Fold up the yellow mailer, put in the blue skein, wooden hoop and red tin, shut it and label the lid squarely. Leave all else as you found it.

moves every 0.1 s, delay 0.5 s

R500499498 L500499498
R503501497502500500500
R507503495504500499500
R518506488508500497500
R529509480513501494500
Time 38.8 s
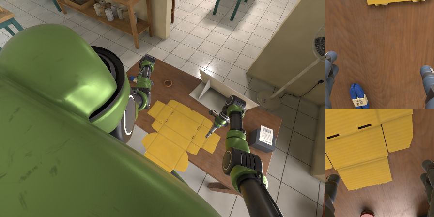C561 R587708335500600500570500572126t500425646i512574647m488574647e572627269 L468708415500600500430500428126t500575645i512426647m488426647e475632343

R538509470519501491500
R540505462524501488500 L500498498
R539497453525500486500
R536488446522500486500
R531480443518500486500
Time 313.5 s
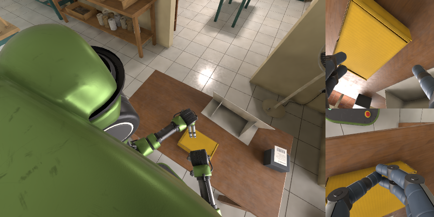C561 R548723290479593530421466551000t500495643i512503647m488504646e552652197 L553711337529594481512516598105t500562646i512440647m488440647e464652281

B508479532
B511470544
B514463555
B517457564
B519453571
B520450577
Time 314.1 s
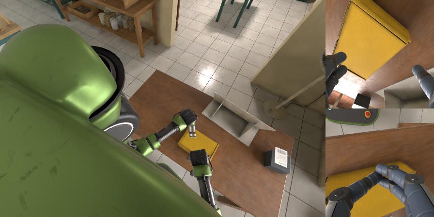C561 R549722289480593530421466551000t500495643i512503646m488504646e556652196 L554711337529594481512516598105t500562646i512440647m488440647e467652279

B521449580
B522449580
Rt500501500 B521450577
B519453572
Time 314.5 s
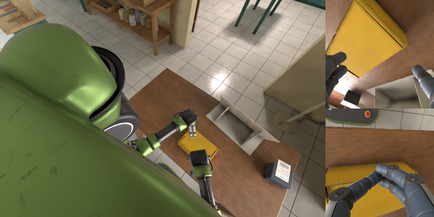C561 R549723290479593530421466551000t500495643i512503646m488504646e556652198 L554711337529594481512516598105t500562646i512440647m488440647e466652279

B517458566
Ri500498499 B515463557
B512469547
B508477535
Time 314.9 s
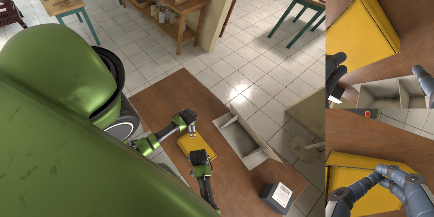C561 R548723290479593530421466551000t500495643i512503646m488504646e556652198 L553711337529594481512516598105t500562646i512440647m488440647e466652279

B505486522
hold
hold
hold
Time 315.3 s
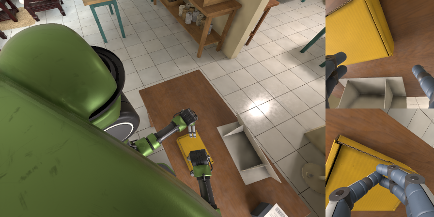C561 R548723290479593530421466551000t500496643i512503647m488504646e553652198 L553711337528594481512516598105t500562646i512440647m488440647e464652281

hold
hold
hold
hold
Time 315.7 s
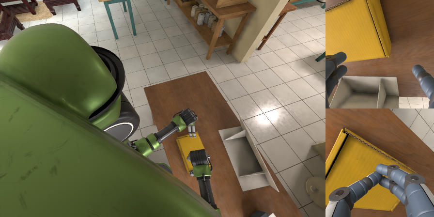C561 R547723290479593530421466551000t500496643i512503647m488504646e551652198 L552711337528594481512516598105t500562646i512440647m488440647e463652281

hold
hold
R499499499
R502494498501503500500t500497501i500501500m500501500 Lt500492500i500508500m500509500
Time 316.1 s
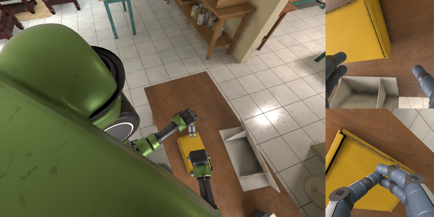C561 R548723290479593530421466551000t500496643i512503647m488504646e553652197 L554711337529594481512516598105t500562646i512440647m488440647e465652281

R507488496502507500500t500488502i500510501m500509501 Lt500489500i500511500m500512500
R516476492504514500500t500479501i500515500m500516500 Lt500490500i500511500m500511500
R525463488506521500500t500479501i500520500m500518500 Lt500490499i500511499m500511497
R535449484509530500500t500487500m500514500 Lt500490496i500511494m500512493
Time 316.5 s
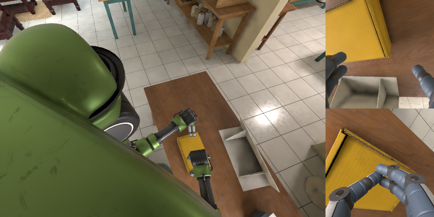C561 R548723290479593530421466551000t500496643i512503647m488504646e552652197 L553711337528594481512516598105t500562646i512440647m488440647e464652281

R542438482511536500500 Lt500489492i500511490m500513488
R546433479513541499500 Lt500487485i500513485m500513486
R548433477515543499500 Lt500488487i500511489m500511490
R548436477517545498500t500501501 Lt500488491i500511493m500510495
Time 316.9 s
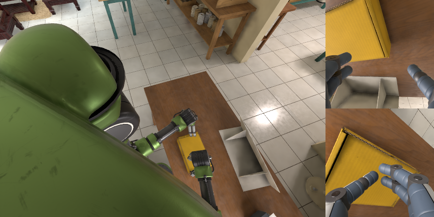C561 R551718289482592534425465556015t500482645i512513647m488514647e552651193 L553711337529594481512516598084t500552646i512450647m488451647e464652281

R547439477518545497500 Lt500489497i500510498m500509499
R546444477519546497500 Lt500490499i500512499m500512500
R544450477518546497500 Lt500488500i500512500m500512500
R543457476518546497500 Lt500495500i500502500m500501500
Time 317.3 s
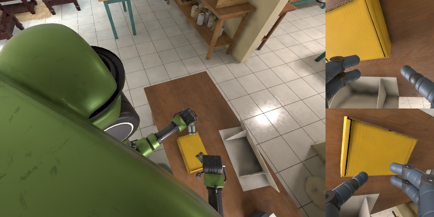C561 R564700284497588548450457575035t500473645i512524647m488525647e548649184 L553711337529594481512516598052t500537635i512467635m488468633e464652281

R542463477517546497500 Lt500494497i500504498m500504498
R541470477517546498500 Lt500497500i500504500m500504500
R540478477516546498500 Lt500496498i500504499m500504499
R538486476514547499500 Lt500491495i500507497m500507497
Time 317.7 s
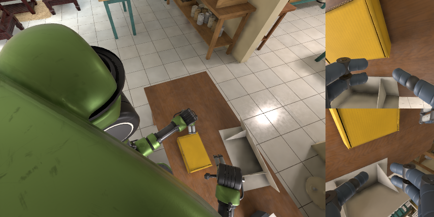C561 R579682278525577559487443581034t500474646i512525647m488525647e543646177 L553711337529594481512516598027t500524630i512479631m488480631e464652281

R537492476513547500500 Lt500498501i500502500m500501500
R536495476513548500500 Lt500498500i500502500m500503500
R537497476513548500500 Lt500495498i500505498m500506498
R537497476513548500500 Lt500501502i500499501m500499501
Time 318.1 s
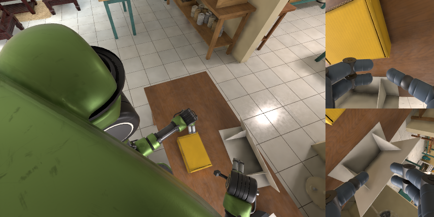C561 R593670271554566552522429567034t500474646i512525647m488525647e539645176 L553711337529594481512516598015t500517629i512485630m488485630e465652281

R537497477513547500500
R537498477513547500500
R537497477514547499500
R538497476514547499500
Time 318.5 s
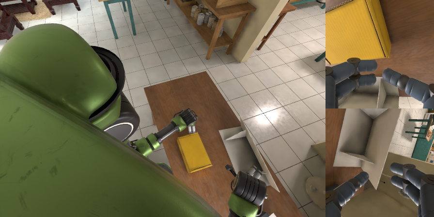C561 R605667263575560529549421538034t500474646i512525647m488525647e537647180 L553711337529594481512516598007t500513628i512488629m488489629e465652281

R538496476514547499500
R539497476513547500500
R539497476513547500500
R539497476513547500500
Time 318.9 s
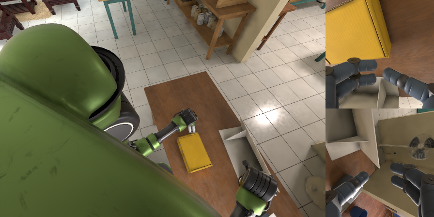C561 R617667256581558497558419499034t500474646i512525647m488525647e538649190 L553711337529594481512516598008t500513629i512487630m488488630e465652281

R539498476513547501500
R538504475511547503500
R537511474510547506500
R535519473508547508500
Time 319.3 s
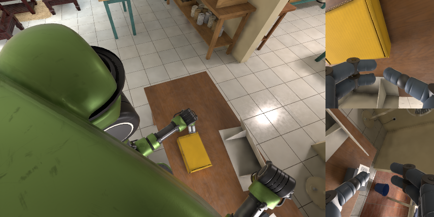C561 R629666248572561467548421460034t500474646i512525647m488525647e544652202 L553711337529594481512516598009t500514630i512487630m488487630e464652281

R534525473508547509500
R532533472508547509500
R530539471508547508500
R528546470507548507500
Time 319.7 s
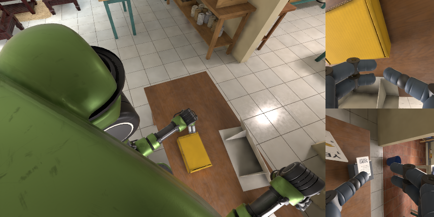C561 R640667240548568444522429433034t500474646i512525647m488525647e556652213 L553711337529594481512516598009t500514630i512487630m488487630e464652281

R527552469507548505500
R525557468507548503500
R524562468507548501500
R522566467507548500500
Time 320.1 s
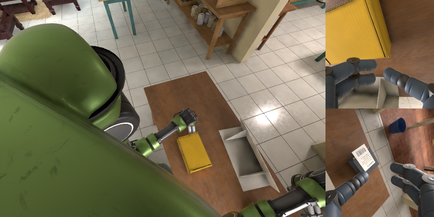C561 R650675232511576435492436424034t500474646i512525647m488525647e571650218 L553711337529594481512516598009t500514630i512487630m488487630e464652281

R521569468507546500500
R516568473506538499500
R511563480504528499500
R505551489502517498500
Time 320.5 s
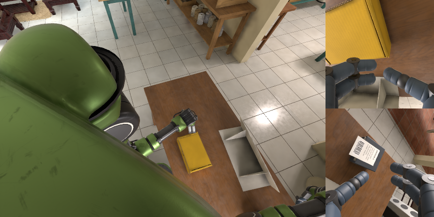C561 R657691223474579445458439432034t500474646i512525647m488525647e583646218 L553711337529594481512516598009t500514630i512487630m488487630e464652281

R502537495
R500521498
hold
hold
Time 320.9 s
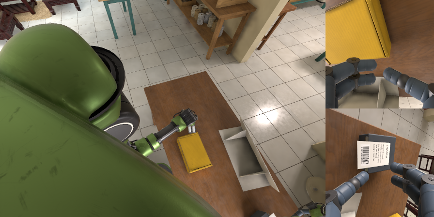C561 R663712214452582468432442455034t500474646i512525647m488525647e594642214 L553711337528594481512516598009t500514630i512487630m488487630e464652281

hold
hold
hold
hold
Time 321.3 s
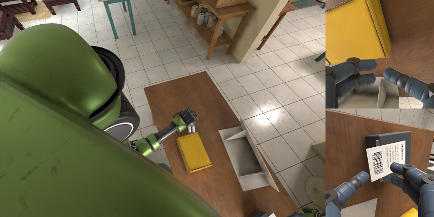C561 R664724212450583474427444462034t500474646i512525647m488525647e598640213 L553711337528594481512516598009t500514630i512487630m488487630e464652281

hold
R498499501
hold
L498499500
R498498500
hold
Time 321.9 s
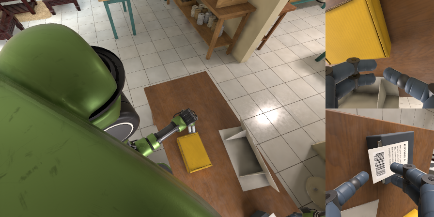C561 R665724212451583474426444462034t500474646i512525647m488525647e598640213 L553711337528594481512516598009t500514630i512487630m488487630e464652281

hold
R498499500
hold
R498502500
R496508499
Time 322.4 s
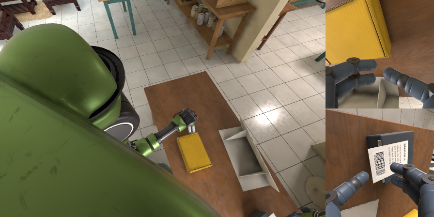C561 R664724212451583474426444462034t500474646i512525647m488525647e597640213 L553711337528594481512516598009t500514630i512487630m488487630e464652281

R493516497501499500500
R490523496
R487524494
R484518493
R483511492
R483505492
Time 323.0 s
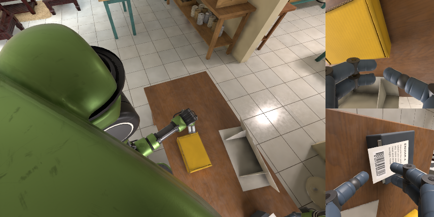C561 R664726212451583474426444462034t500474646i512525647m488525647e597640213 L553711337528594481512516598009t500514630i512487630m488487630e464652281

R486502493
hold
hold
hold
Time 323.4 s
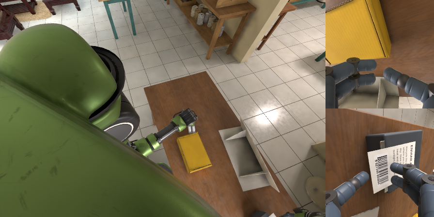C561 R660733210451583474427444461034t500474646i512525647m488525647e595641212 L553711337528594481512516598009t500514630i512487630m488487630e463652281

hold
R499497500t500505500i500495500m500495500
R500496501m500494500
R500495501t500505500i500495500
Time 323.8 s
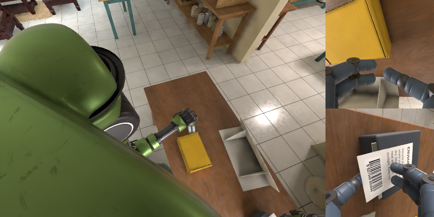C561 R657733209451583474427444461034t500474646i512525647m488525647e592643212 L553711337528594481512516598009t500514630i512487630m488487630e464652281

R501496501t500505500i500495500m500494500
R501496501t500505500i500495500m500494500
R502497501t500505500i500495500m500494500
R501497501t500505500i500494500m500494500
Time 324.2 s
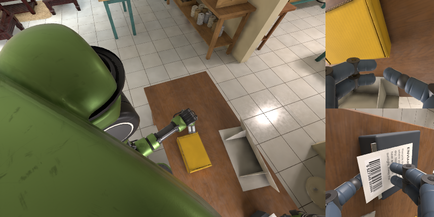C561 R657733209451583474427444461028t500477646i512522647m488522647e592643212 L553711337528594481512516598009t500514630i512487630m488487630e464652281

R501497501t500505500i500494500m500494500
R501497501t500505500i500494500m500494500
R501497501t500505500i500494500m500494500
R502497501t500505500i500494500m500494500
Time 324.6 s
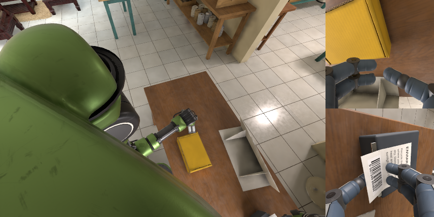C561 R658732209451583474427444461016t500483646i512516647m488515647e592643212 L553711337528594481512516598009t500514630i512487630m488487630e464652281

Rt500506500i500494500
R501498501t500502499i500499499m500498499
Rt500504498i500496498m500495497
Rt500508495i500493496m500491495
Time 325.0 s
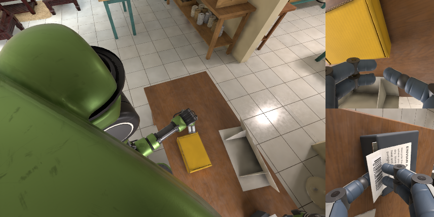C561 R658732209451583474427444461004t500488646i512510647m488509647e593642212 L553711337528594481512516598009t500514630i512487630m488487630e464652281

R500498501t500510495i500491496m500489495
R500494500m500490496
R499490500i500491496
R498486499m500490496
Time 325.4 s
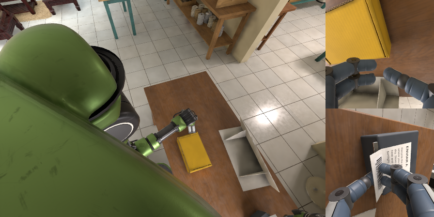C561 R659731210451583474427444461000t500491646i512508647m488508648e593642212 L553711337528594481512516598009t500514630i512487630m488487630e464652281

R496482499
R493480497
R491478496
R490476495
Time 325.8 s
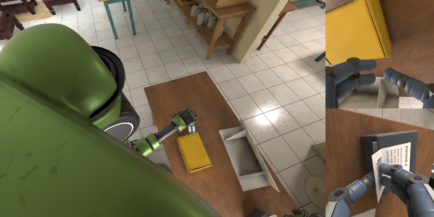C561 R659730210451583474427444461000t500493644i512507646m488506647e593642212 L553711337528594481512516598009t500514630i512487630m488487630e464652281

R489475495
R489473495
R489472495
R490470495
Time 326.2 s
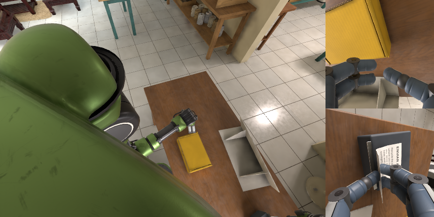C561 R657725209451583474427445461000t500493644i512506646m488506647e589644212 L553711337528594481512516598009t500514630i512487630m488487630e464652281

R491467496
R492464497
R494461498
R496465498
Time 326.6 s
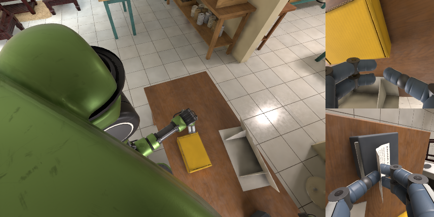C561 R655717207451583474426445461000t500493644i512506646m488506647e584646211 L553711337528594481512516598009t500514630i512487630m488487630e464652281

R497472499
R498482499 L499500500
hold
hold
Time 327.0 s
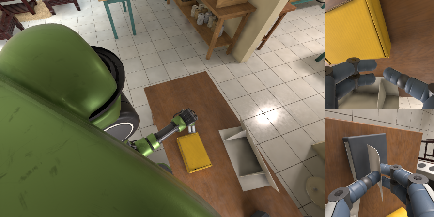C561 R653707206451583474426445461000t500493644i512506646m488506647e580648211 L553711337528594481512516598009t500514630i512487630m488487630e464652281

hold
hold
hold
B499503497
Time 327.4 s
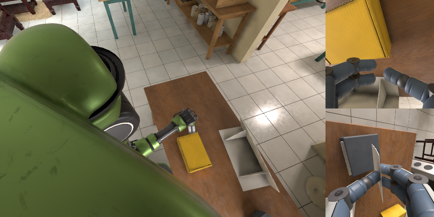C561 R652700206451583474427445461000t500493644i512506646m488506647e580648211 L553711337528594481512516598009t500514630i512487630m488487630e464652281

B497513488
Rt500507498i500491496m500491496 B495526476
B493540464
B492551454
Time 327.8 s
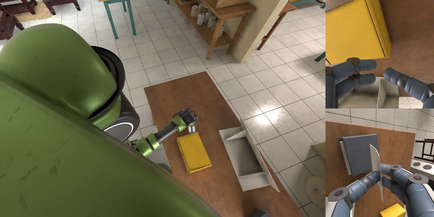C561 R652700206451583474427444461000t500493644i512506646m488506647e580648211 L553711337528594481512516598009t500514630i512487630m488487630e464652281

B490559447
B490563443
B490563443
B491559445
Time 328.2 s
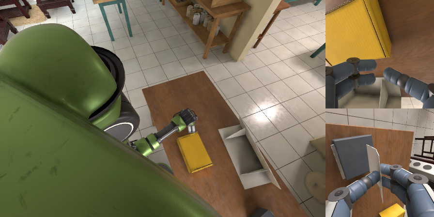C561 R651701207450583474427444461000t500493645i512506646m488505647e577648212 L551711338528594481512516598009t500514630i512487630m488487630e461652282

B492552452
B493542461
B495530472
B497515485
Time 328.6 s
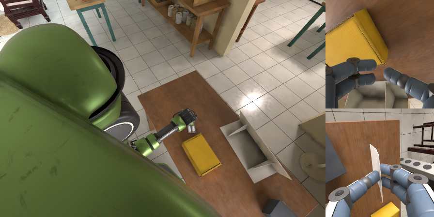C561 R653699206451583474427445461000t500493645i512506646m488506647e582648211 L553711337529594481512516598009t500514630i512487630m488487630e465652281

hold
hold
hold
hold
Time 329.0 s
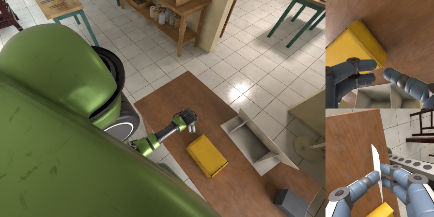C561 R653699206451583474426445461000t500493645i512506646m488506647e582648209 L554711337529594481512516598009t500514630i512487630m488487630e466652280

hold
hold
hold
hold
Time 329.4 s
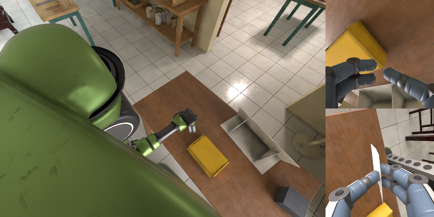C561 R652700206451583474427444461000t500493645i512506646m488506647e580648211 L553711337528594481512516598009t500514630i512487630m488487630e463652282

hold
R499500500500499500500
R495500504500495500500 L503500497499499501500
R489500511499489500500 L507502494496497501500
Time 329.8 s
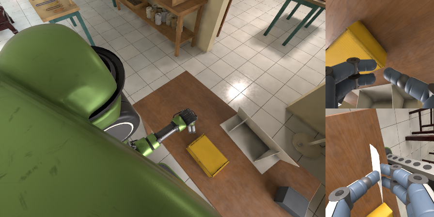C561 R652700206451583474427444461000t500493645i512506646m488506647e581648210 L553711337529594481512516598009t500514630i512487630m488487630e464652281

R481500522498479499500 L516504487492493503500
R474501532497470499500 L525507481488489504500
R469501538496464498500 L537510472483485507500
R467502541496461498500 L545512467480482508500
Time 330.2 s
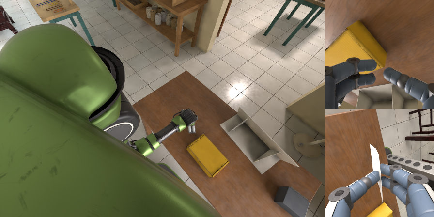C561 R652700206451583473427444460000t500493645i512506646m488506647e580648211 L553711337528594481512516598009t500514630i512487630m488487630e464652281

R465502542496459499500 L546512466480481508500
R464502542497459499500 L541510469482483507500
R464502541497458499500 L531507476486487506500
R463502541497458499500 L521505483490491504500
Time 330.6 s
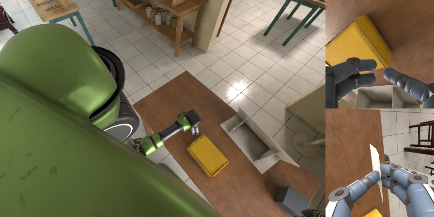C561 R646700214461583460439444444000t500493645i512506646m488506647e572650213 L560713332527593474502527596009t500514630i512487630m488487630e470652285

R463502540496458498500 L512503489
R463502541496459498500 L505501495497497501500
R464503540497459498500
R464503540497459498500 L500499499
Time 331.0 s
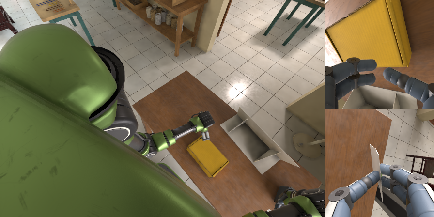C561 R636701226484581444467442426000t500493645i512506646m488506647e559652213 L573717322526588461482544588009t500514630i512487630m488487630e483651292

R465503540497459498500
R464503539497458498500
R465502539497458498500
R464502538497458499500
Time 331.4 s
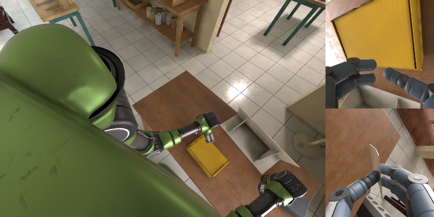C561 R626702239512578439500438421000t500493645i512506646m488506647e550652208 L576718319526587457477548584009t500514630i512487630m488487630e487651293

R465502538497458498500
R465503538497459498500
R465503538497459498500
R466503538497459498500
